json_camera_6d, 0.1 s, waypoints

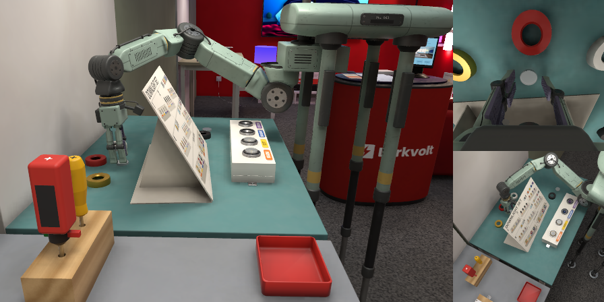R -307 7 1074, 6 94 34, 0 -34 94, 50. Base. Camera 413, 3 -94 -34
{"arm": {"position": [-0.307, 0.007, 1.074], "rotation": [-0.998, 0.060, 0.018, -0.004, -0.342, 0.940], "gripper": 0.050}, "base": [0.000, 0.000, 0.000]}

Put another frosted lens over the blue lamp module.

{"arm": {"position": [-0.308, 0.014, 1.077], "rotation": [-0.998, 0.056, 0.020, 0.000, -0.339, 0.941], "gripper": 0.050}, "base": [0.000, 0.000, 0.000]}
